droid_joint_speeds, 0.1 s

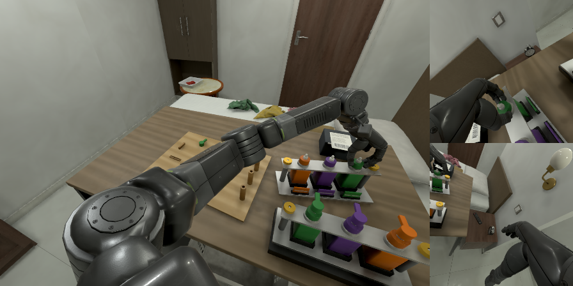R joints 15 119 15 121 108 -67 38, 365 -336 1190, 0 0 -100, 100 0 0, 96, tips 15 -12 123, 21 106 124, 4 106 125, -13 107 122, -28 104 102. L joints 76 21 -50 53 72 -73 -26, 662 139 980, 0 0 -100, -67 75 0, 25, tips 21 -26 124, 24 -66 125, 5 -65 125, -9 -40 58, -21 -40 52. Torso joints 294. Base. Head 54 37. Camera 63 69 1397, 44 65 -62, 81 -59 -3

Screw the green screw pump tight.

[0.00, 0.00, 0.00, 0.00, 0.00, 0.00, 0.00, 0.00, 0.000, 0.000, 0.000, 0.000, 0.000, 0.000, 0.000, 0.000, 0.000, 0.000, 0.000, 0.000, 0.000, 0.000, 0.000, 0.01, -0.01, 0.00, -0.02, 0.00, 0.00, -0.01, 0.72, 0.001, 0.011, 0.002, -0.002, -0.009, 0.001, -0.001, -0.010, 0.002, 0.000, 0.000, 0.000, 0.000, 0.000, 0.000, 0.000, 0.000, 0.000, 0.00, 0.00, 0.00]
